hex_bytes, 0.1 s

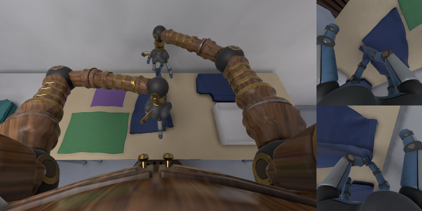R 8 739 703, 0 100 -1, 64 1 77, 0, tips 0 -11 173, 115 0 177, 1 9 172, -116 0 177. L 1 676 282, 1 100 0, -99 1 -10, 0, tips 0 8 176, 115 0 177, 0 -10 176, -116 0 177. Base. Camera 1705, 0 89 46, 100 0 0

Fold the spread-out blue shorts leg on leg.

8097F38017F1806816FFF800800800800800800800800800800800800800800800800800800FFF800800800800800800800800800800800800800800800
